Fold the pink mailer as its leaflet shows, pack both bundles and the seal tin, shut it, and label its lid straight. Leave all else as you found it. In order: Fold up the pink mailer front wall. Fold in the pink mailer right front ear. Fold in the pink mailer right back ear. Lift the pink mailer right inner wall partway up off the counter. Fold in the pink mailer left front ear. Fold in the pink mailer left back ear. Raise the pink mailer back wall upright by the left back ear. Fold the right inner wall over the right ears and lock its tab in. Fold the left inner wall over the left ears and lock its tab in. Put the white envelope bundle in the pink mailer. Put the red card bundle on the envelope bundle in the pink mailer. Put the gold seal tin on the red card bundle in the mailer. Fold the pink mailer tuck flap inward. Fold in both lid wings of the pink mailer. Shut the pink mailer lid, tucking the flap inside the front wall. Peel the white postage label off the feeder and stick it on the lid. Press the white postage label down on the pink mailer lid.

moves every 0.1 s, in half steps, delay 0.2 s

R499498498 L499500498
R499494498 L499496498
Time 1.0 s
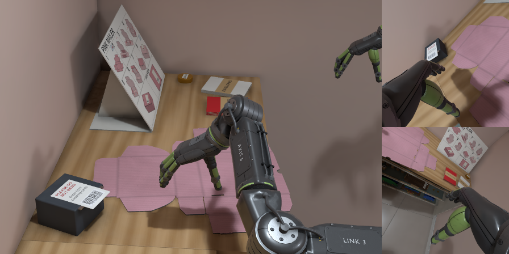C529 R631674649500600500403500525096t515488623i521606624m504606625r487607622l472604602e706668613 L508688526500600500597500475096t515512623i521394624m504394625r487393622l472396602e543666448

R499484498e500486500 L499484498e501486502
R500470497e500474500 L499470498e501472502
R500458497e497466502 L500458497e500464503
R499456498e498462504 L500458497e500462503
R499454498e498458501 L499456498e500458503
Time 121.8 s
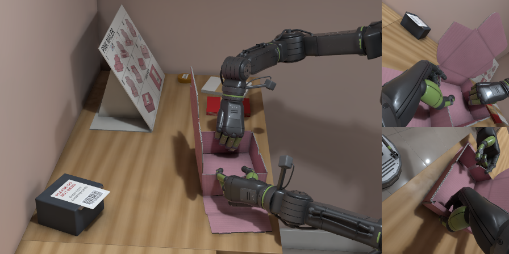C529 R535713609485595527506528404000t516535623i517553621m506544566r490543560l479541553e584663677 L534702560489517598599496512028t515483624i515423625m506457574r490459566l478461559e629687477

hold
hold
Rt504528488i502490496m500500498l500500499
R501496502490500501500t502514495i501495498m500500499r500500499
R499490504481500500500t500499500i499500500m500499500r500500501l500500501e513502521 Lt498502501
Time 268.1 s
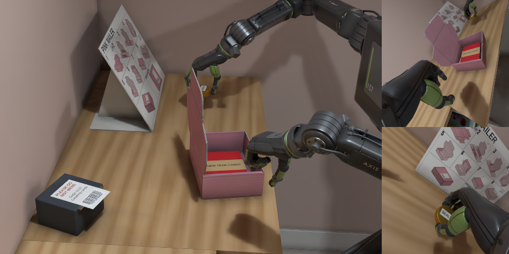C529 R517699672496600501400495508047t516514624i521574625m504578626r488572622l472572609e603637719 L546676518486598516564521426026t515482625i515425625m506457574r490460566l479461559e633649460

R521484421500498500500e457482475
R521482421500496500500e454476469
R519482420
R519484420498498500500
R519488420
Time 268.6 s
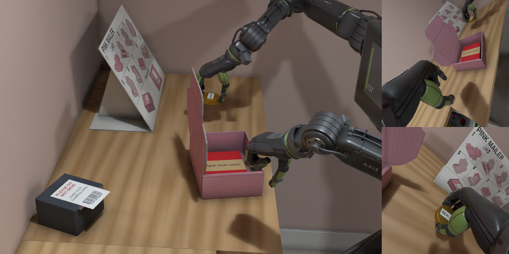C529 R522695649495600501400495506047t516514624i521574625m504578626r488572622l472572609e591633713 L546677518486598516564521426026t515482625i515425625m506457574r490460566l479461559e633650460

R519488420500498502500
R519490420e444482441
R516492418500498500500e445482437
R514492419e448486432
R514494419498498502500e453486429
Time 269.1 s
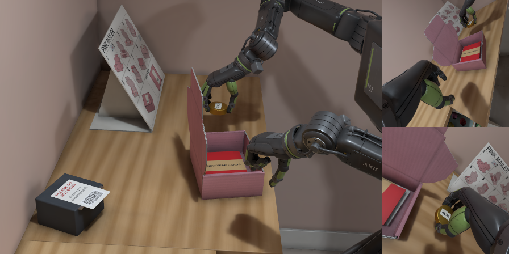C529 R527692627494600501400494505047t516514624i521574625m504578626r488572622l472572609e576628700 L546676518486598516564521426026t515482625i515425625m506457574r490460566l479461559e633650460

R515496421t499519497r500498500
R515496423500498500500
R511496424
R508500428
R505500431e476496430
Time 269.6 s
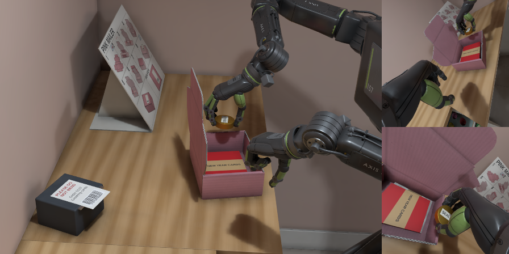C529 R530692604493600500400493503047t515514624i521574625m504578626r487572622l472572609e563625680 L546677518486598516564521426026t515482625i515425625m506457574r490460566l479461559e633650460

R502502436e481498433
R502502438e485502432
R503502442
R502498465
hold
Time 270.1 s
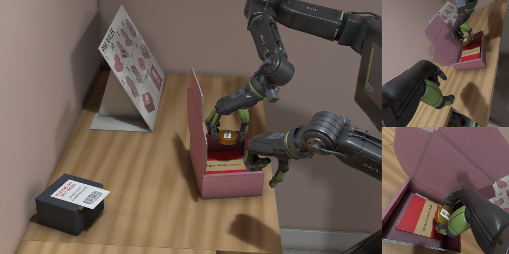C529 R531693585494600501400494503047t515514624i521574625m504578626r487572622l472572609e557625660 L546677518486598516564521426026t515482625i515425625m506457574r490460566l479461559e633650460

R501498504
hold
hold
hold
R501498504
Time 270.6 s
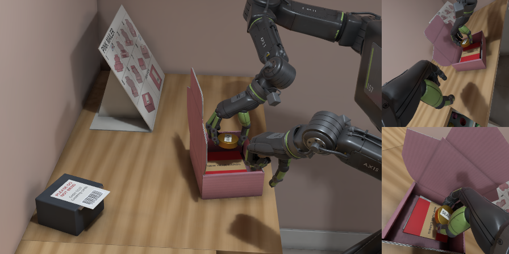C529 R531693582493600500400493503047t515514624i521574625m504578626r487572622l472572609e556626656 L546676518486598516564521426026t515482625i515425625m506457574r490460566l479461559e633650460

hold
R501500504
hold
R501498504
hold
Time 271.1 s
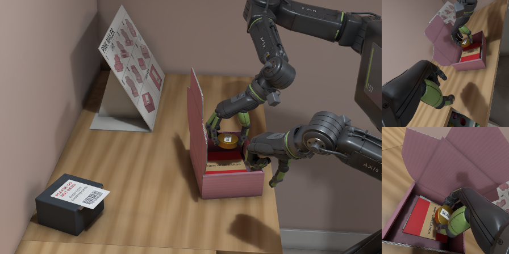C529 R530693582493600500400493503047t515514624i521574625m504578626r487572622l472572609e556626656 L546677518486598516564521426026t515482625i515425625m506457574r490460566l479461559e633650460

R500508502
R498528500
R496540501
R498542500
R502540502e496518493
R505534503500502502500
